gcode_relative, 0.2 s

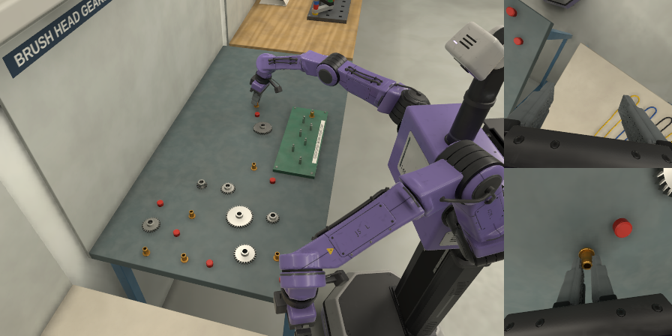R 522 -729 37, 22 -14 -96, 53 85 0, 15. L 515 364 240, 0 0 -100, -7 100 0, 94. Base. Camera 618 713 1063, -4 -70 -71, -100 6 -1

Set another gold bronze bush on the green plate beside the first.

T1 G91 G1 X-12.5 Y10.0 Z29.7 A0.1 B0.2 C-1.0 S0.0
